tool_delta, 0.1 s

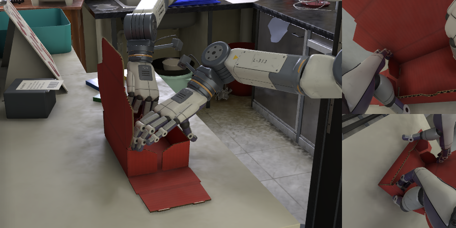R -80 493 1133, -28 95 14, 35 23 -91, 4, tips 16 37 123, 24 56 123, 6 55 122, -10 42 56, -22 41 51. L -19 489 966, -19 98 -9, 78 21 58, 96, tips 15 36 107, 21 -129 107, 4 -130 108, -13 -130 104, -30 -124 84. Base. Camera 1311, 0 39 92, 100 0 0

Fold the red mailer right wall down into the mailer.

R501498508501502499496t501530486i497487495m499489494r500500500l500500500 L500502507496500500500t500500500i500500500m501511505r500500500l500499499 B500500500
